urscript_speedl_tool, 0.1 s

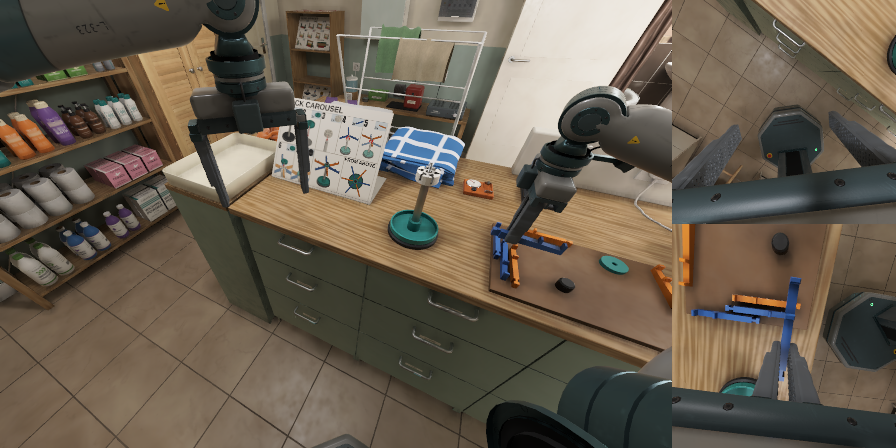R 393 394 395, 0 100 -1, -45 -1 -89, 11. L -125 256 367, 0 100 0, 96 0 30, 128. Base. Camera 541, 0 67 74, 100 0 0

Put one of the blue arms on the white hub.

speedl(in_tool([-0.205, -0.092, -0.159, 0.00, 0.00, 0.00]), a=5) # right
rq_move(255) # right
speedl(in_tool([0.000, 0.000, 0.000, 0.00, 0.00, 0.00]), a=5) # left
rq_move(0) # left
set_base([0.000, 0.000, 0.00])
